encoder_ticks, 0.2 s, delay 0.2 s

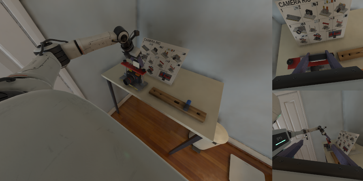R joints 32 40 1 101 -54 86 -29, 434 -165 1195, 2 100 -7, 94 -4 -34, 128. L joints 76 64 -72 87 -107 65 20, 621 411 992, 53 -3 -85, -6 -100 0, 67. Torso joints 395. Base. Head 38 48. Camera 132 48 1363, 53 41 -74, 62 -79 0
2411,2508,2058,3194,1437,3021,1719,128,2909,2775,1234,3035,832,2788,2276,67,395,0,0,2048,2481,2593

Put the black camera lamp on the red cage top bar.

2412,2508,2057,3193,1437,3021,1719,128,2911,2759,1234,3011,832,2787,2267,77,395,0,0,2048,2481,2593
